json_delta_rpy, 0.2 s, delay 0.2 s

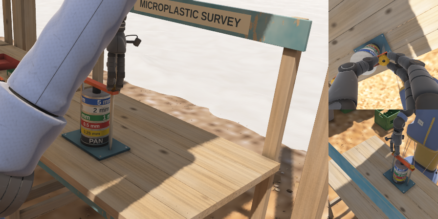R 659 59 260, 0 0 -100, -58 -82 0, 21, tips 0 -23 176, 15 19 178, -15 21 178. Base. Camera -196 -837 652, 74 58 -36, 64 -76 9

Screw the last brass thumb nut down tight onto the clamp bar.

{"arm": {"position": {"x": 0.3, "y": 0.2, "z": 0.0}, "rotation": {"roll": -0.4, "pitch": 0.1, "yaw": -21.8}, "grip": 0.04}}
